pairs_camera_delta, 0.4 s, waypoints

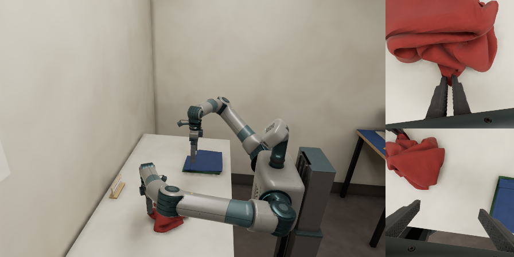R 8 151 1520, -2 91 42, 10 -42 90, 128. L -233 443 1420, -3 91 42, 40 40 -83, 10. Base. Camera 1869, 3 -91 -42

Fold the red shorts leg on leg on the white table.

R: position x=+0 y=+0 z=+0 rotation rx=+0.1 ry=+0.0 rz=+0.1 | L: position x=+3 y=-41 z=-33 rotation rx=+0.1 ry=-8.5 rz=-3.9 grip=-4
